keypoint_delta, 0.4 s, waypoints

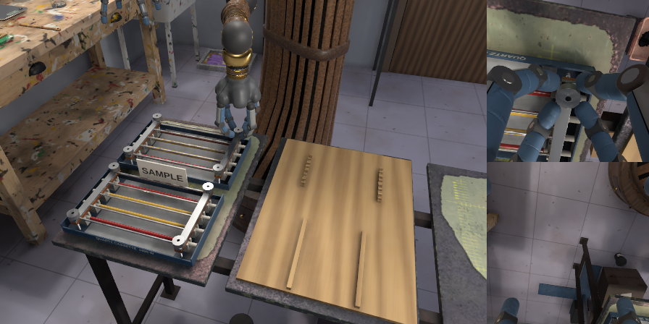R -420 494 1440, 0 100 0, 63 0 -77, 195, tips 0 -110 179, 109 0 179, 0 109 179, -109 0 179. L -19 661 920, 0 100 0, 79 0 61, 31, tips 0 26 179, 26 1 179, 0 -25 178, -25 0 178. Camera 730, 0 65 76, 100 1 0

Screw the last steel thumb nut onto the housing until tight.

R500500500 L499500501463500524541500474t500502500i502500500m500498501r499500501
